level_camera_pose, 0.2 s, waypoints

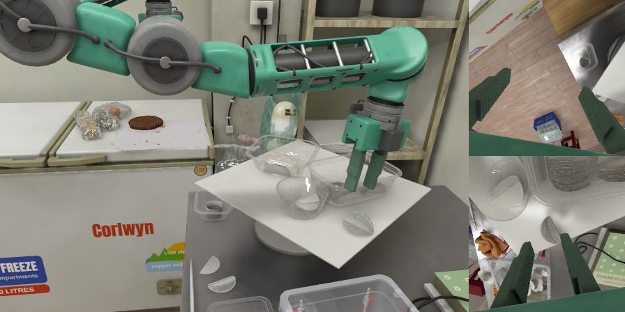R 239 357 615, -13 99 -6, 88 15 46, 39. L -181 226 980, 0 100 0, 76 0 -65, 104. Base. Camera 1424, 1 43 90, 100 -1 0
R560589404487599494588515546039 L455556495500600500576500435104 B500500500

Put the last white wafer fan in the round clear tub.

R562592401488599490577516562039
